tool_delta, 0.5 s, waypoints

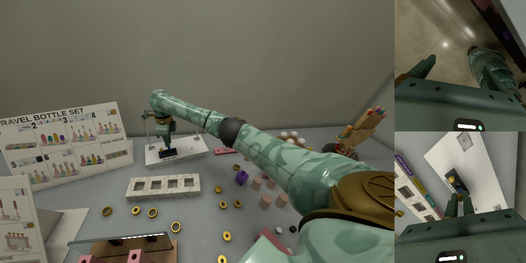R -134 441 479, 1 100 0, 5 0 100, 13. L -435 501 -159, 0 100 1, 82 -1 57, 110. Base. Head -35 38. Camera 548, 0 62 79, 100 0 0

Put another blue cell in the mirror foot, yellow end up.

R510498502499500499487 L499501500501500500500 B500500500 E502502
